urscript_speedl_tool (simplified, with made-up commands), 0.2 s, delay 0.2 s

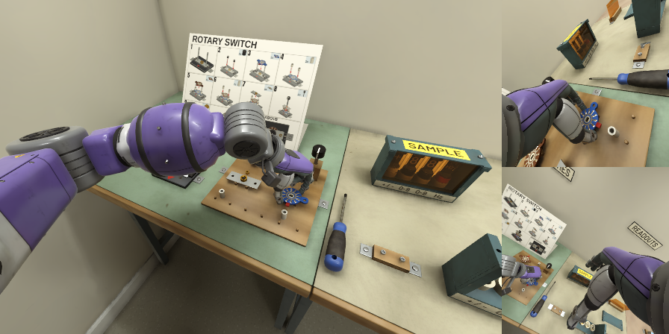R 189 -30 171, 0 100 0, 42 0 91, 96, tips 15 -12 123, 21 106 124, 4 106 125, -13 107 122. L 94 377 323, 2 100 1, -89 2 -45, 28, tips 15 -16 125, 15 -76 125, 6 -44 74, -10 -40 66. Base. Head 25 42. Camera 394, 0 67 74, 100 0 0

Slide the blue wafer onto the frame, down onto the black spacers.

right: speedl(in_tool([0.000, 0.000, 0.000, 0.00, 0.00, 0.00]), a=5)
right: rq_move(0)
right: set_thumb([0.000, 0.000, 0.000])
right: set_index([0.000, 0.000, 0.000])
right: set_middle([0.000, 0.000, 0.000])
right: set_ring([0.000, 0.000, 0.000])
left: speedl(in_tool([-0.002, 0.004, -0.040, 0.00, 0.00, 0.00]), a=5)
left: rq_move(224)
left: set_thumb([0.000, -0.009, -0.002])
left: set_index([0.000, 0.014, -0.005])
left: set_middle([0.000, 0.000, -0.012])
left: set_ring([0.000, 0.000, -0.012])
set_base([0.000, 0.000, 0.00])
set_head([0.00, 0.00])
